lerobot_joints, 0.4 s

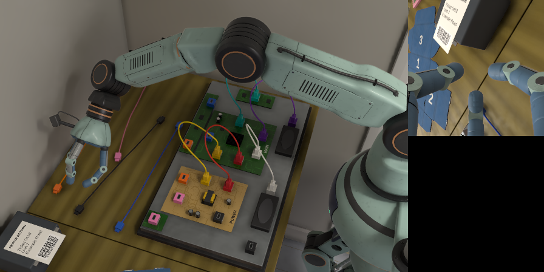R joints -3 63 55 59 63 67, 680 224 940, 9 78 -62, -7 -62 -78, 32, tips 0 -24 147, 20 12 146, -21 12 147. Torso joints 306. Base. Camera 179 782 1907, 20 -61 -76, -95 -32 0
{"j1.pos": -2.5, "j2.pos": 63.0, "j3.pos": 54.8, "j4.pos": 59.3, "j5.pos": 63.2, "j6.pos": 66.8, "grip.pos": 22, "thumb_x.pos": 0.0, "thumb_y.pos": -23.8, "thumb_z.pos": 146.7, "index_x.pos": 20.4, "index_y.pos": 12.0, "index_z.pos": 146.2, "middle_x.pos": -20.7, "middle_y.pos": 11.8, "middle_z.pos": 146.7, "t1.pos": 305.9, "forward.pos": 0.0, "left.pos": 0.0, "turn_left.pos": 0.0}

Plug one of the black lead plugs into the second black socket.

{"j1.pos": -2.4, "j2.pos": 67.4, "j3.pos": 51.9, "j4.pos": 60.0, "j5.pos": 62.6, "j6.pos": 65.3, "grip.pos": 23, "thumb_x.pos": 0.0, "thumb_y.pos": -22.9, "thumb_z.pos": 146.3, "index_x.pos": 20.4, "index_y.pos": 12.1, "index_z.pos": 146.2, "middle_x.pos": -21.1, "middle_y.pos": 12.3, "middle_z.pos": 146.4, "t1.pos": 305.8, "forward.pos": 0.0, "left.pos": 0.0, "turn_left.pos": 0.0}
